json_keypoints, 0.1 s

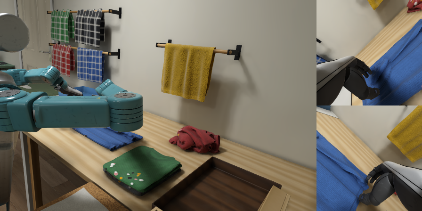R 572 -226 76, 6 0 -100, 100 -2 6, 45, tips 15 17 124, 22 77 125, 4 77 125. L 546 113 80, 7 0 -100, -100 3 -7, 44, tips 15 -17 124, 21 -77 126, 4 -77 126. Base. Camera -78 -877 462, 77 57 -28, 61 -79 8
{"right": {"points": [564.9, -226.1, 196.0, 539.5, -225.4, 74.4, 604.0, -226.9, 78.0], "thumb": [14.7, 17.0, 124.2], "index": [21.6, 76.6, 125.4], "middle": [4.0, 76.6, 125.3]}, "left": {"points": [536.9, 113.6, 199.7, 513.6, 114.4, 77.6, 577.8, 112.1, 82.4], "thumb": [14.9, -17.2, 124.5], "index": [21.3, -76.6, 125.8], "middle": [3.6, -76.8, 125.5]}, "base": [0.0, 0.0, 0.000]}

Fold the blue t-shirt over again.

{"right": {"points": [560.8, -215.3, 214.4, 529.2, -214.8, 93.3, 599.7, -216.4, 95.5], "thumb": [14.7, 14.1, 124.2], "index": [21.5, 78.8, 125.4], "middle": [4.0, 78.9, 125.3]}, "left": {"points": [546.3, 125.2, 216.8, 516.0, 128.0, 95.6, 585.0, 121.9, 98.1], "thumb": [15.1, -15.5, 124.5], "index": [21.3, -78.3, 125.8], "middle": [3.6, -78.4, 125.5]}}
